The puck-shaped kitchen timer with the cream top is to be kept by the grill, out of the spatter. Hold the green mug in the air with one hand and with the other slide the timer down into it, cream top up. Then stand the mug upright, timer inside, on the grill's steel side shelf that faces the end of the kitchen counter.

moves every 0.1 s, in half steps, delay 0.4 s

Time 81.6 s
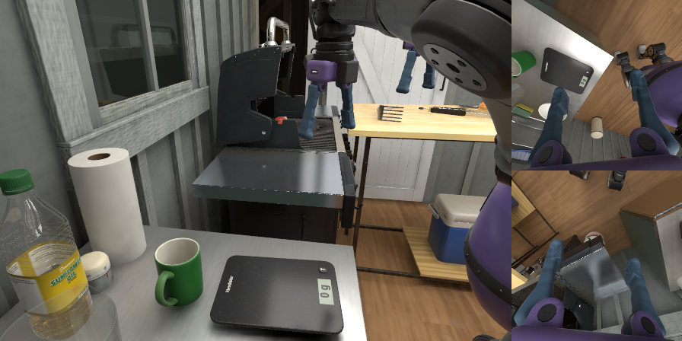C523 R602530446500600500416500445100e672496478 L535541393500600500584500555100e547496314

hold
L497502499500498500500
L490504495500494500500
L478506491500486500500
L467510486500476500500
L457514481500470500500
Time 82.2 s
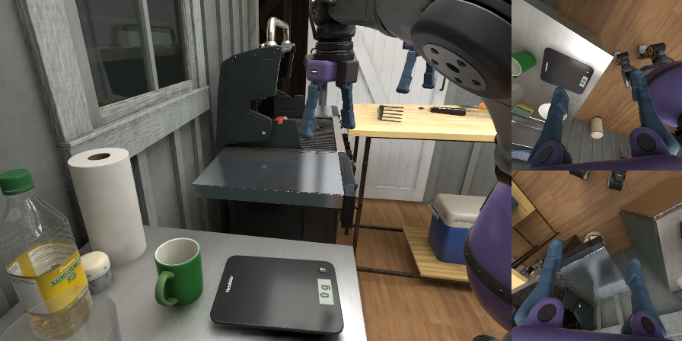C523 R602530446500600500416500445100e672496478 L535541393500600500584500555100e547496314

L452516479500466500500
L450516480500466500500
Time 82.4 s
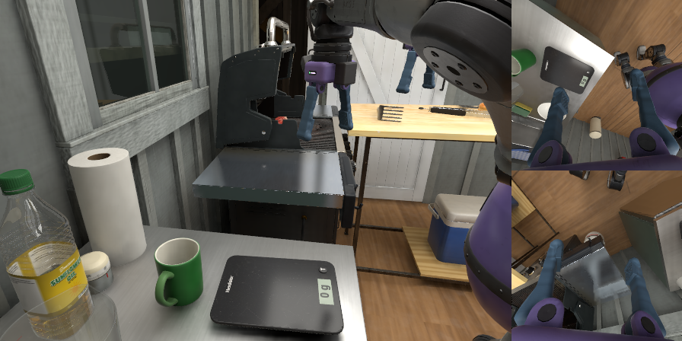C523 R602530446500600500416500445100e672496478 L534541392500600500582500557100e547496314

L450514480500466500500
L449516478498464501500
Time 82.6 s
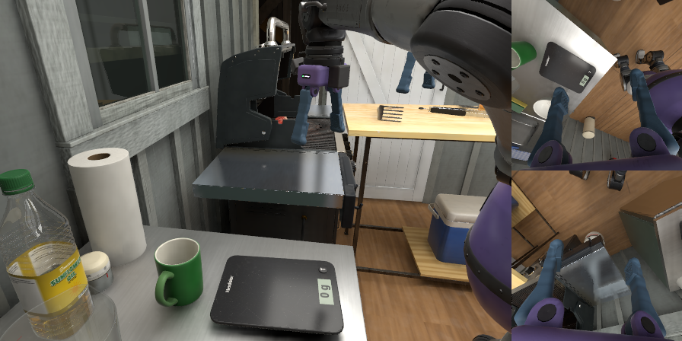C523 R602530446500600500416500445100e672496478 L530542390500600500575500566100e547497313

L451518477499464503500
L450516480501466502500
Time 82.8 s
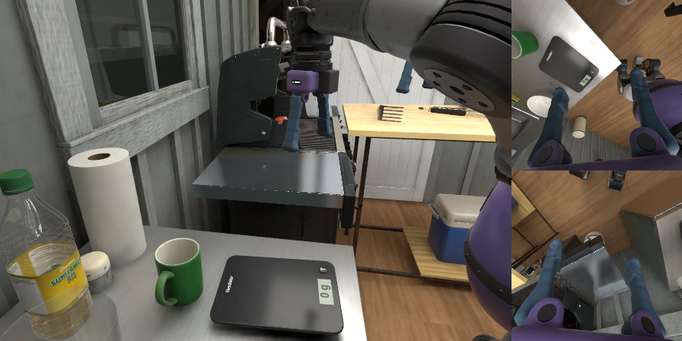C523 R602530446500600500416500445100e672496478 L524544388500600500566499575100e546499312

L450516480500466500500
L449518478498466501500
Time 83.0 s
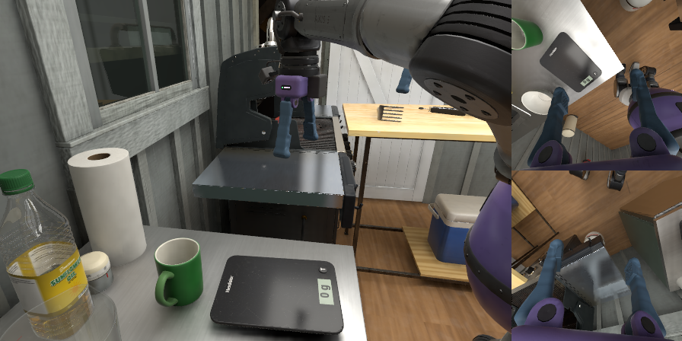C523 R602530446500600500416500445100e672496478 L518546385501600500555499584100e546501311

L452520479498466501500
L452520479500464500500
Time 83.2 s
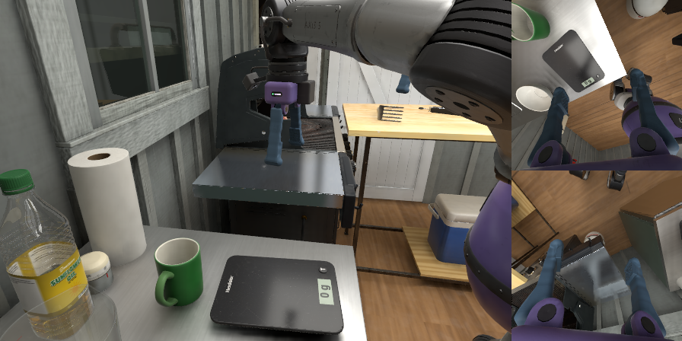C523 R602530446500600500416500445100e672496478 L513548383500600500543500590100e546501310

L449520478501464502500
L449522478499466503500e495500508
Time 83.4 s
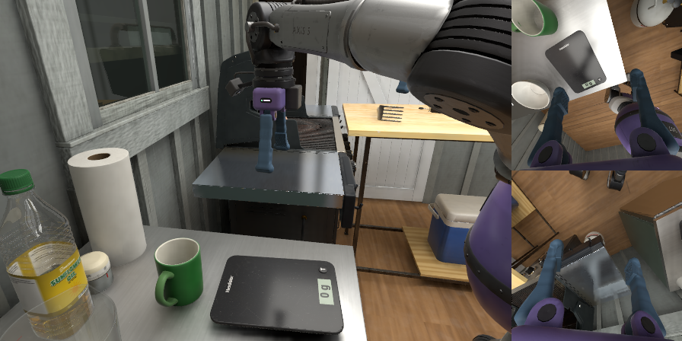C523 R602530446500600500416500445100e672496478 L507550380501600500530500595100e545502310

L450524480498466501500e493498511
L450524480500466500500e491504512
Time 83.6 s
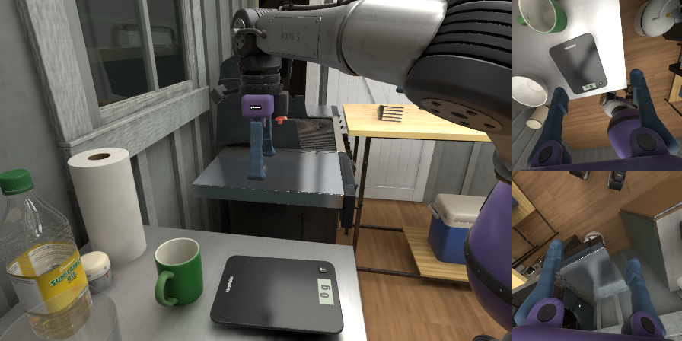C523 R602530446500600500416500445100e672496478 L502552378501600500517500599100e544503310

L450524480501466502500
L450524480501464502500
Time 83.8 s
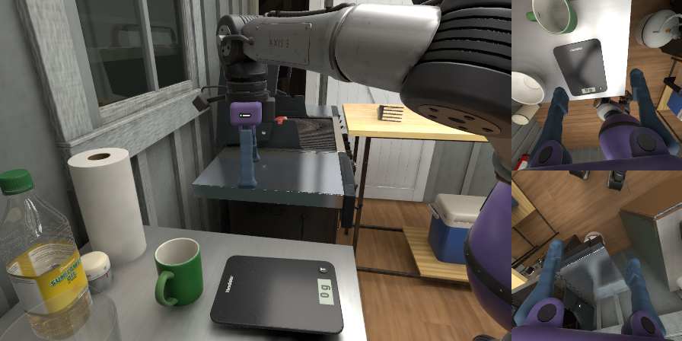C523 R602530446500600500416500445100e672496478 L496554375500600500503500600100e544504311

L449522478500464500500
L449526478500466500500
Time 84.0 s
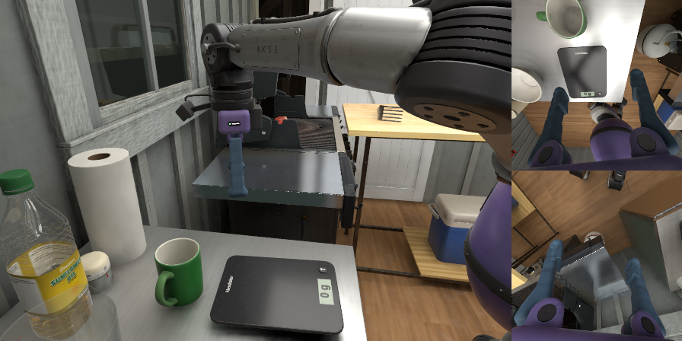C523 R602530446500600500416500445100e672496478 L491557373501600500490500599100e543503312

L447532477499466503500
L447542477499472503500
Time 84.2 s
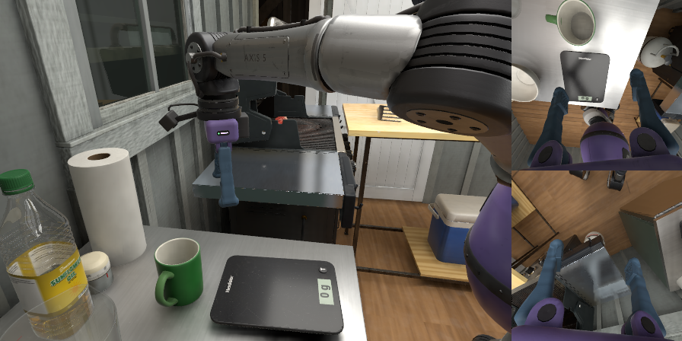C523 R602530446500600500416500445100e672496478 L485560371500600500476500597100e542504313

L448554479500480500500
L458552483500488500500
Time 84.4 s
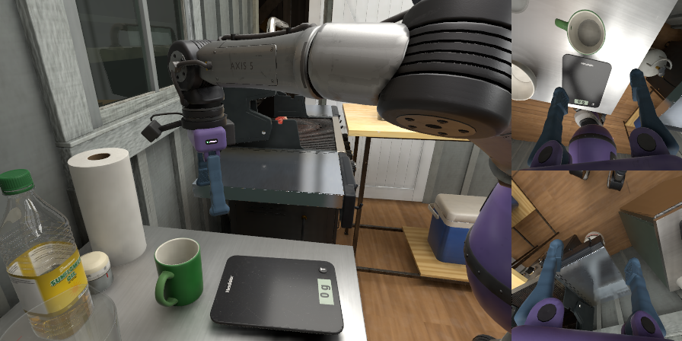C523 R602530446500600500416500445100e672496478 L479562368501600500463500593100e540506315

L473536491
L488518496
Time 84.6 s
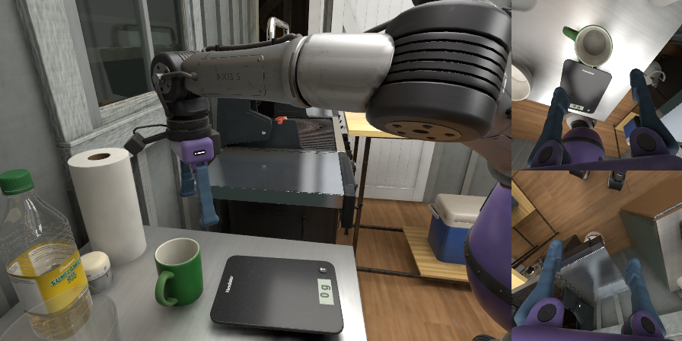C523 R602530446500600500416500445100e672496478 L473566365500600500451500587100e538507317

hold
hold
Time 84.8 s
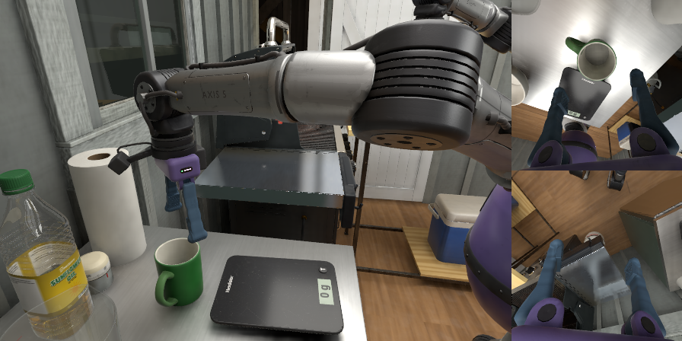C523 R602530446500600500416500445100e672496478 L468573363501600500446501584100e535510320

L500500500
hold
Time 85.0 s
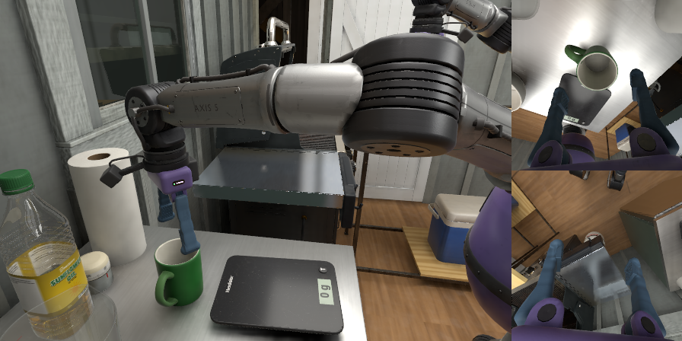C523 R602530446500600500416500445100e672496478 L466576362501600500445501583100e534512321

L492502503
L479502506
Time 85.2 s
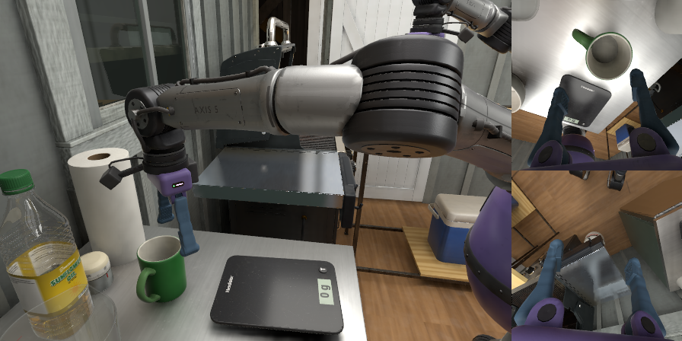C523 R602530446500600500416500445100e672496478 L465576362500600500445500584100e534513321

L459506511
L442510515e475502579
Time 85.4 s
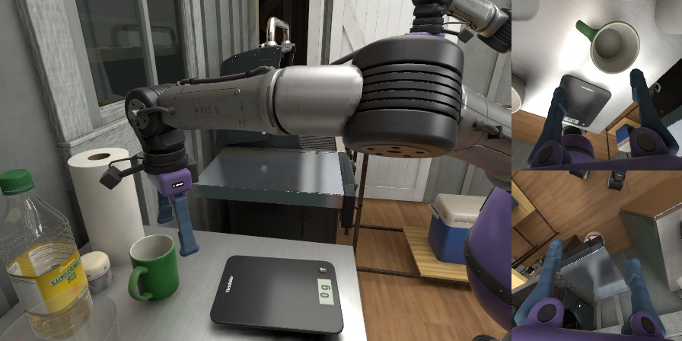C523 R602530446500600500416500445100e672496478 L465576362500600500445500584100e534513321

L444524516501500502500
L466544512
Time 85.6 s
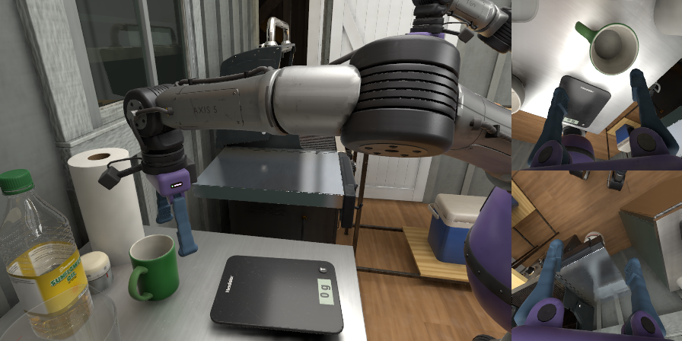C523 R602530446500600500416500445100e672496478 L464577362500600500445500584100e533513322

L486552503
L496542499
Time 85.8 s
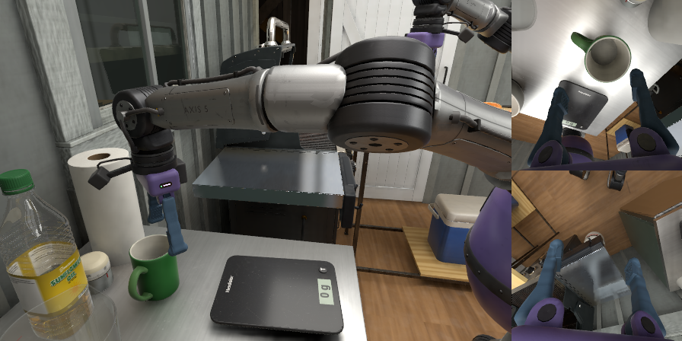C523 R602530446500600500416500445100e672496478 L459577363501600500445500584100e531513327

L500528500
L501512502
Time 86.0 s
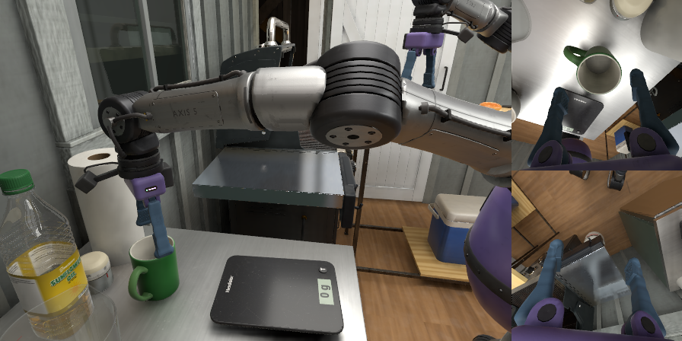C523 R602530446500600500416500445100e672496478 L453581365500600500445500584100e528515336

hold
hold
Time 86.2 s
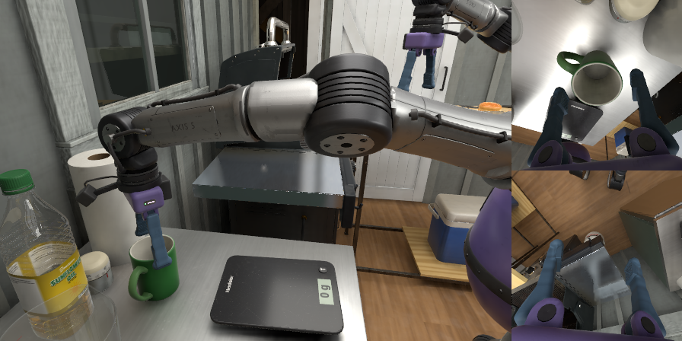C523 R602530446500600500416500445100e672496478 L452586365500600500445500584100e527518338

L499500498500500500460
L499500498500500500460
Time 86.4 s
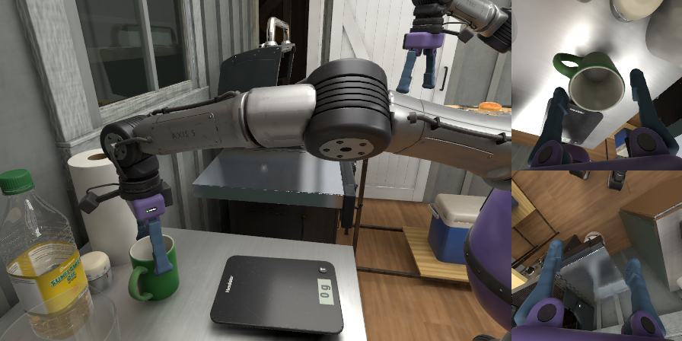C523 R602530446500600500416500445100e672496478 L452589365500600500445500584100e527519338

L500500500500500500460
L500500500500500500460
L500500500500500500490
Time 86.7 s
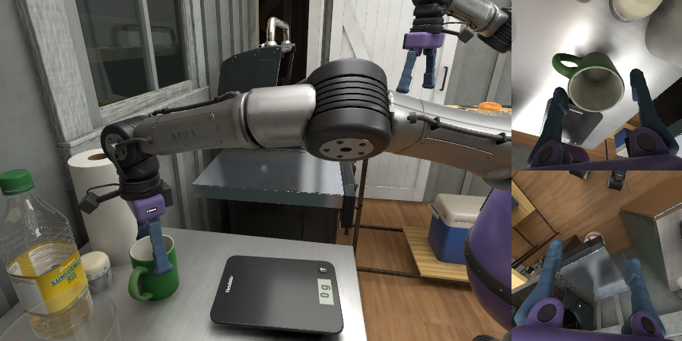C523 R602530446500600500416500445100e672496478 L452589365500600500445500584100e526519338

L500500500500500500490
L500500500500500500490
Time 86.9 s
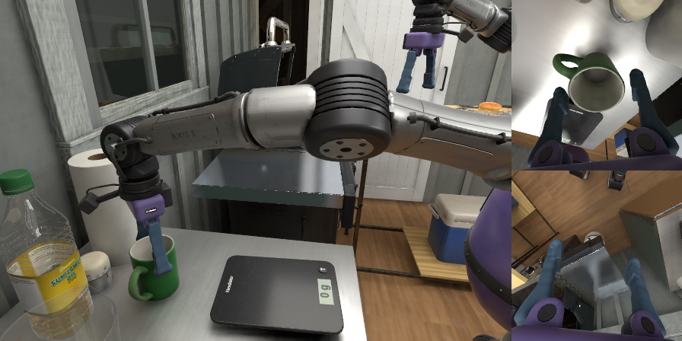C523 R602530446500600500416500445100e672496478 L452589365500600500445500584094e526519338

hold
hold
